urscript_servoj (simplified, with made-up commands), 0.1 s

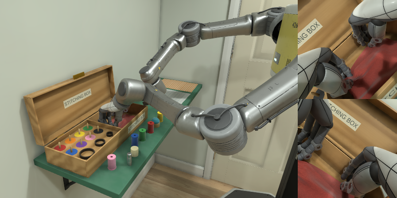R joints 81 21 -99 70 -160 58 -73, 782 -10 27, 41 -2 -91, 91 -5 41, 4, tips 17 40 134, 24 61 136, 6 61 135, -11 61 132. L joints 46 30 -50 83 37 -56 27, 758 117 27, 3 -1 -100, -89 45 -3, 0, tips 19 -49 131, 25 -64 134, 6 -61 134, -11 -60 131. Torso joints 740. Base. Camera 490 875 498, 14 -91 -39, -99 -17 3
right: servoj([1.4061, 0.3730, -1.7245, 1.2151, -2.7921, 1.0138, -1.2762])
right: rq_move(244)
right: set_thumb([0.017, 0.040, 0.134])
right: set_index([0.024, 0.061, 0.136])
right: set_middle([0.006, 0.061, 0.135])
right: set_ring([-0.011, 0.061, 0.132])
left: servoj([0.8068, 0.5313, -0.8654, 1.4432, 0.6506, -0.9833, 0.4691])
left: rq_move(255)
left: set_thumb([0.019, -0.049, 0.131])
left: set_index([0.025, -0.064, 0.134])
left: set_middle([0.006, -0.061, 0.134])
left: set_ring([-0.011, -0.060, 0.131])
set_torso([0.740])
set_base([0.000, 0.000, 0.0000])

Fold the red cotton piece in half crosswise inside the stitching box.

left: servoj([0.8045, 0.5369, -0.8589, 1.4586, 0.6444, -0.9827, 0.4743])
left: set_thumb([0.019, -0.056, 0.128])
left: set_index([0.023, -0.058, 0.132])
left: set_middle([0.006, -0.057, 0.133])
left: set_ring([-0.011, -0.059, 0.131])
